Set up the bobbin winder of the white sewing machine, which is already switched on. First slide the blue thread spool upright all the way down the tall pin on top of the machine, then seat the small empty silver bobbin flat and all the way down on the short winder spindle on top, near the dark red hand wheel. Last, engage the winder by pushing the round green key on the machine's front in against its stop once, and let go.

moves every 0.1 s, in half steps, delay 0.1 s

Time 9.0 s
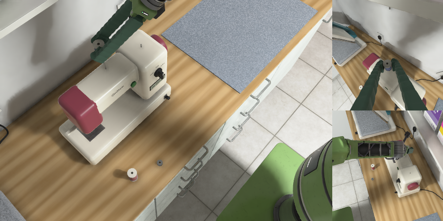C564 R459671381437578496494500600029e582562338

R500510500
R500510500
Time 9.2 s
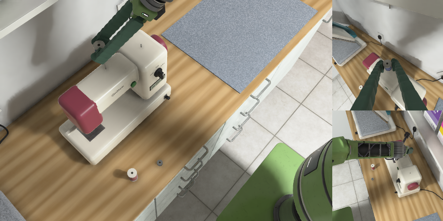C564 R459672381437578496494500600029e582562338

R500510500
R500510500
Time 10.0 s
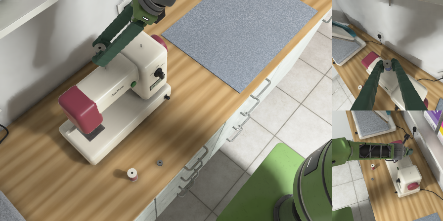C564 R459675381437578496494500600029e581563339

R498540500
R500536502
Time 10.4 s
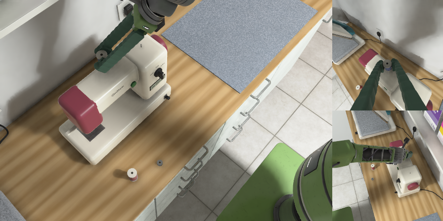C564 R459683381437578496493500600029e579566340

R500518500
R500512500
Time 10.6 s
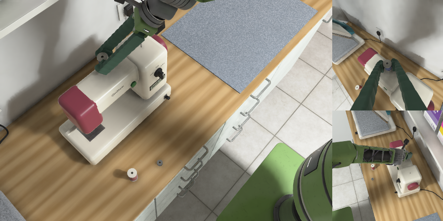C564 R459685381437578496494500600029e578567341

R500506500
hold
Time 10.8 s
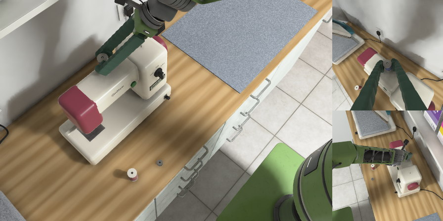C564 R459686381437577496494500600029e578567341

hold
R500500500500500500500
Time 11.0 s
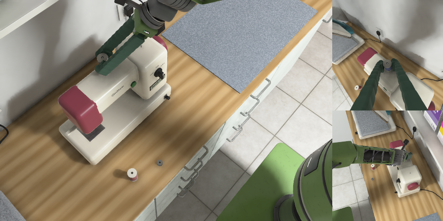C564 R459686381437577496494500600029e578568341

hold
hold
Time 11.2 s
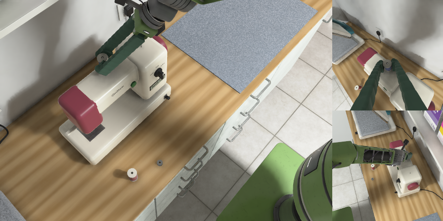C564 R459686381437577496494500600029e578567341

hold
R498500500500500500522
hold
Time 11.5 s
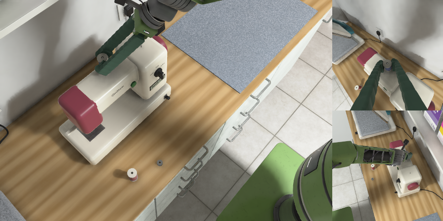C564 R459686381437577496494500600029e578567341

hold
hold
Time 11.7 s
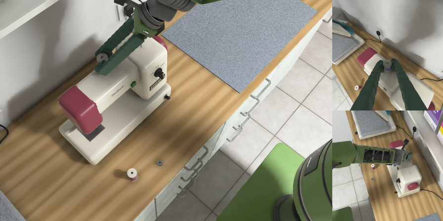C564 R459686381437578496494500600030e578568341

hold
hold
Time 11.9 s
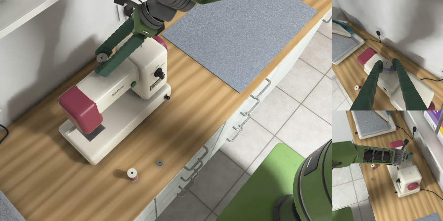C564 R459686381437578496494500600040e578568341

hold
hold
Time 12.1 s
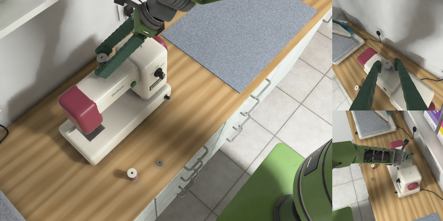C564 R459686381437577496494500600052e578568341

R510500501
R530496500
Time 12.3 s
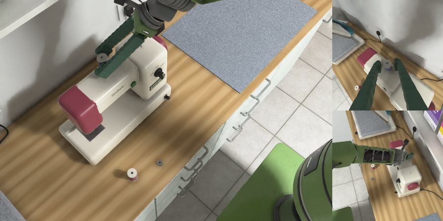C564 R459686381437577496494500600052e578568341

R554488498
R577484489
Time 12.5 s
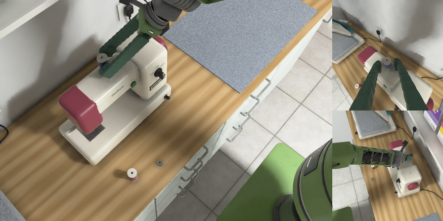C564 R463685381437577496494500600052e580566341

R583490466500498498500
R571504435500494496500
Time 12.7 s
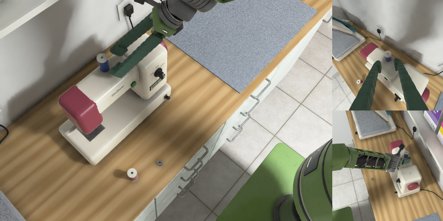C564 R472683380436577497494499600052e585561339

R556520415500492496500
R550536409498492496500
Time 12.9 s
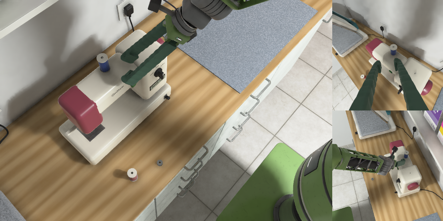C564 R479684372437578495492499600052e589556336

R546550412498492496500
R541566421500492498500
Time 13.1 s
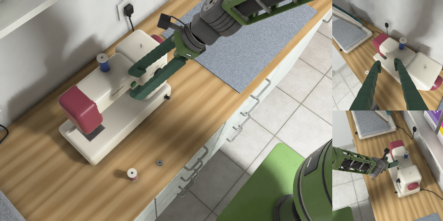C564 R485689362438578493489500599052e591553333

R536578429500492498500
R531586440500492496500
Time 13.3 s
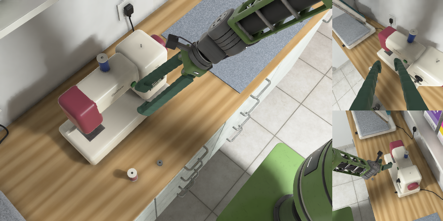C564 R488694355438578492487499599052e590553331

R528592444498492496500
R526594449498492498500
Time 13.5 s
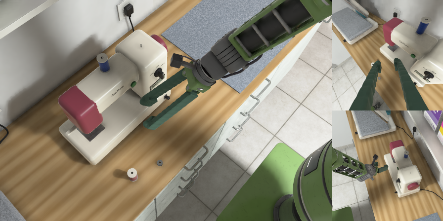C564 R493706347440579490484499599052e586556331

R527596452500492500500
R525596455500492498500
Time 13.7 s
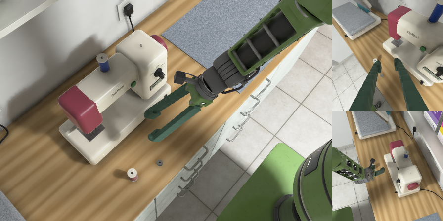C564 R496717342440579488481500598052e580561333

R521596459500492498500
R518590464
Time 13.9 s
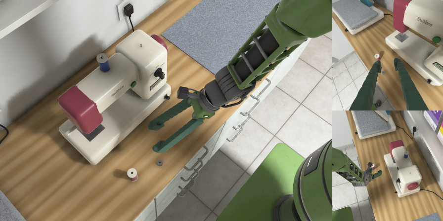C564 R498727337441580486478500598052e574567334

R517582470500498500500
R513568478
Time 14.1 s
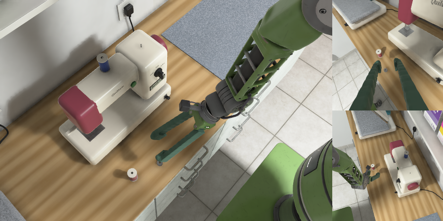C564 R500737333441580486476500597052e568575336

R510554485
R507540487
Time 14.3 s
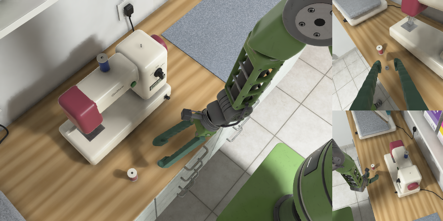C564 R501743331441580485476500597052e563582337

R505526491
hold
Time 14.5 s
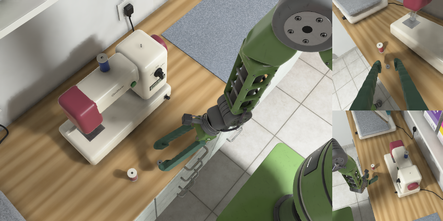C564 R502748330441580485476500597052e561586337

R500502500
hold
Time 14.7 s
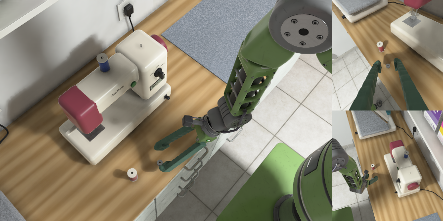C564 R503749330441580486476500597052e560587337

hold
R492514497
R483530494
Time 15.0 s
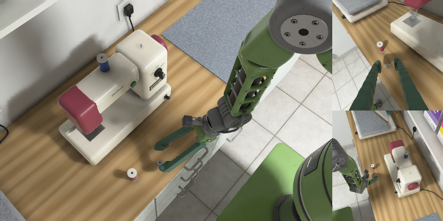C564 R503749329441580486476500597052e560587337

R481538494
R486534498
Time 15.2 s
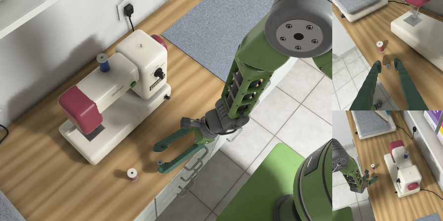C564 R501753329441580485476500597052e558591337

R492526499
R496518498
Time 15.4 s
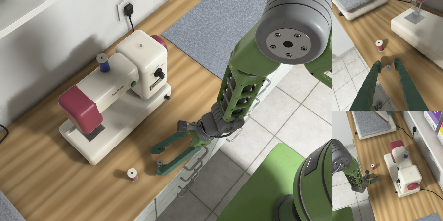C564 R499756328442580485476500597052e556594337

R498510498
hold
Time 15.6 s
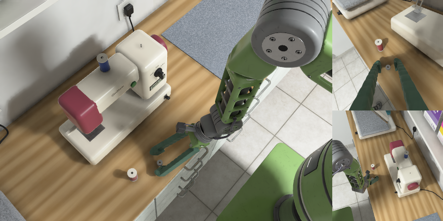C564 R499758328442580485476500597052e555597337

hold
R500500500500500500460
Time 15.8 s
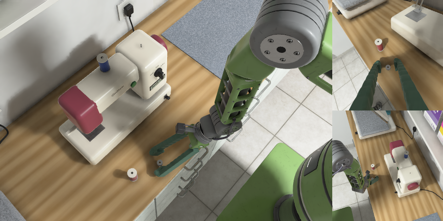C564 R498759328441580485476500597052e555597337

R500500500500500500460
R500500500500500500460
hold
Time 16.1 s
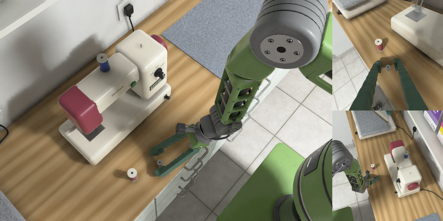C564 R498759328441580485476500597052e555597337

hold
R502500500500500500460
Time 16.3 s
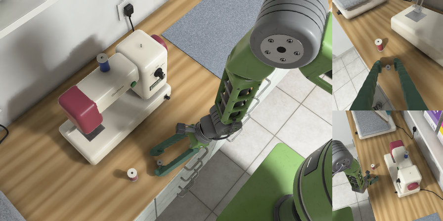C564 R498759328441580485476500597045e555597337

R502500500500500500460
hold
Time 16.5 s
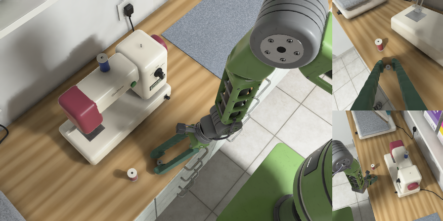C564 R499759328441580485476500597028e555597337

hold
hold
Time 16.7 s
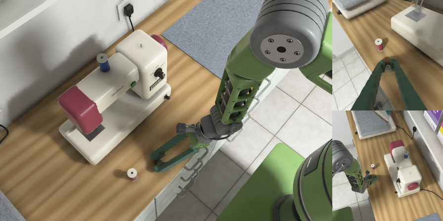C564 R499759328441580485476500597020e555597337

hold
hold
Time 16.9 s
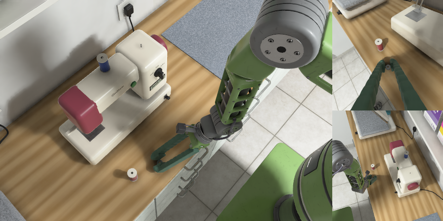C564 R499759328441580485476500597019e555597337

R498496502
R499478508
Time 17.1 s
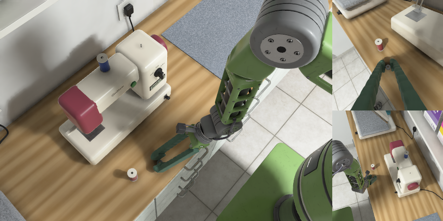C564 R499759328441580485476500597019e555597337

R498456516
R495430525
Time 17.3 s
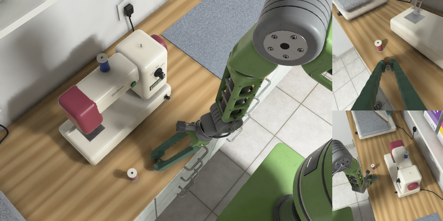C564 R498756329441580486476500597019e556595337

R494414533500502498500
R492404537500506498500
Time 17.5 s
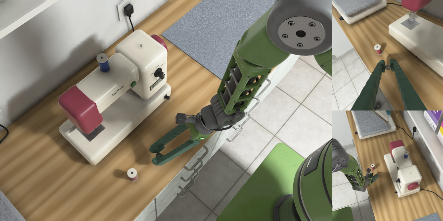C564 R498750332441580486476500597019e559588337

R491400539500508500500
R491402543500510500500
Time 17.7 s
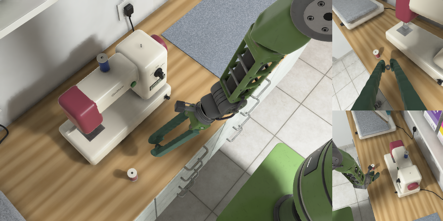C564 R497736337441580488479500598019e565579337

R493402545500512500500
R491402545500512500500
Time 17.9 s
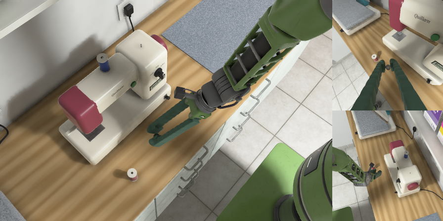C564 R496725342441580490483500599019e572570335

R490402548500512500500
R490404550500512500500
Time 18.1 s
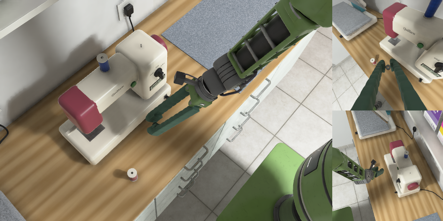C564 R495714347440580493488500599019e579563333

R490404550500510500500
R490406552500512500500
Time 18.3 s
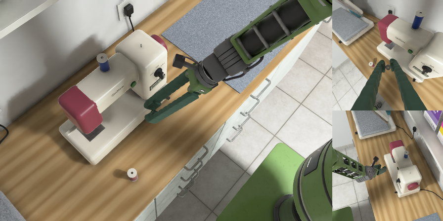C564 R494703352440580495492500600019e586556331

R489412558500512500500
R487426572500512500500
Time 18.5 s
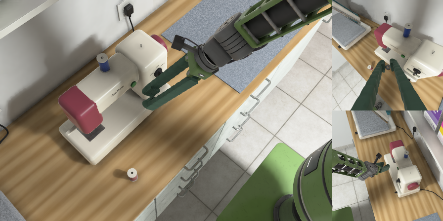C564 R493693358440580498497500600019e592552329

R484444588500512500500
R482468599500512500500
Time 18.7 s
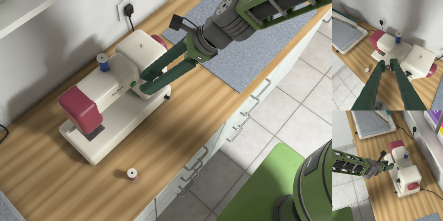C564 R491685367440580501501500600019e596549329

R480488603500512500500
R479500597502510500500
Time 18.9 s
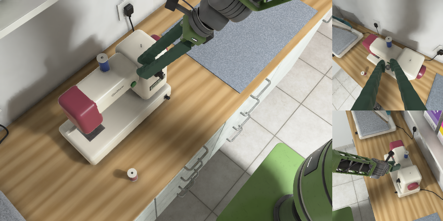C564 R489683378440580503505501600019e596550332

R483504591
R487504574502504502500
